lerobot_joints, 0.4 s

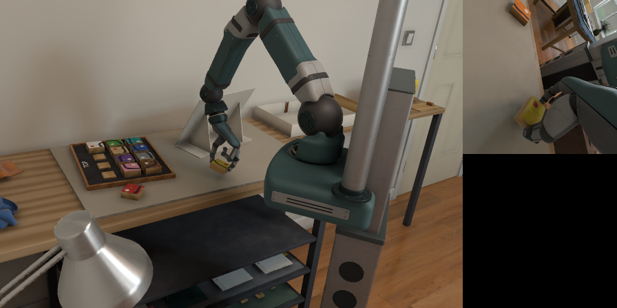R joints 28 39 113 57 147, 379 -165 61, 20 27 -94, -98 3 -20, 32, tips 15 15 124, 15 80 125, 7 44 66. Torso joints 660. Base. Camera -82 1109 708, 29 -86 -41, -93 -35 8
{"j1.pos": 28.3, "j2.pos": 39.5, "j3.pos": 112.9, "j4.pos": 56.9, "j5.pos": 146.9, "grip.pos": 33, "thumb_x.pos": 15.2, "thumb_y.pos": 14.9, "thumb_z.pos": 124.5, "index_x.pos": 15.0, "index_y.pos": 80.0, "index_z.pos": 125.2, "middle_x.pos": 6.7, "middle_y.pos": 44.0, "middle_z.pos": 65.8, "t1.pos": 659.8, "forward.pos": 0.0, "left.pos": 0.0, "turn_left.pos": 0.0}

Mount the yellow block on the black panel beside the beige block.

{"j1.pos": 26.7, "j2.pos": 36.0, "j3.pos": 117.3, "j4.pos": 41.3, "j5.pos": 112.3, "grip.pos": 18, "thumb_x.pos": 15.4, "thumb_y.pos": 25.6, "thumb_z.pos": 123.3, "index_x.pos": 15.9, "index_y.pos": 69.3, "index_z.pos": 124.2, "middle_x.pos": 6.7, "middle_y.pos": 45.0, "middle_z.pos": 62.8, "t1.pos": 659.7, "forward.pos": 0.0, "left.pos": 0.0, "turn_left.pos": 0.0}
